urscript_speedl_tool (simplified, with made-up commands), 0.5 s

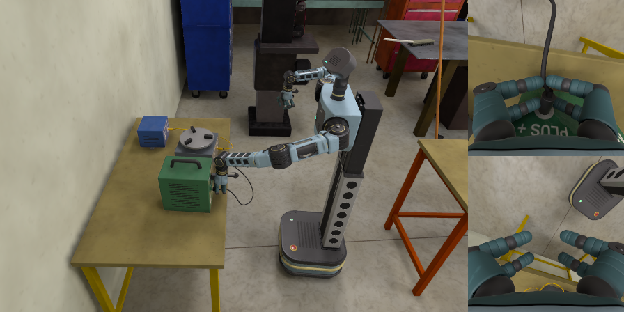R 341 1109 1880, -7 100 -3, 47 0 -88, 34, tips 19 -25 109, 19 25 110, -19 25 109, -19 -26 110. L -71 1237 1230, -11 99 -1, 13 1 -99, 1, tips 19 7 109, 19 -10 106, -19 -14 108, -19 16 108. Base. Camera 1268, 0 63 78, 100 -1 0

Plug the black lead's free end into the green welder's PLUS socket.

right: speedl(in_tool([-0.004, -0.002, 0.001, 0.00, 0.00, 0.00]), a=5)
right: rq_move(178)
right: set_thumb([0.000, 0.000, 0.000])
right: set_index([0.000, 0.000, 0.000])
right: set_middle([0.000, 0.000, 0.000])
right: set_ring([0.000, 0.000, 0.000])
left: speedl(in_tool([0.018, 0.004, 0.001, -0.01, 0.03, -0.01]), a=5)
left: rq_move(255)
left: set_thumb([0.000, 0.000, 0.000])
left: set_index([0.000, 0.000, 0.000])
left: set_middle([0.000, 0.000, 0.000])
left: set_ring([0.000, 0.000, 0.000])
set_base([0.001, 0.000, -0.002])
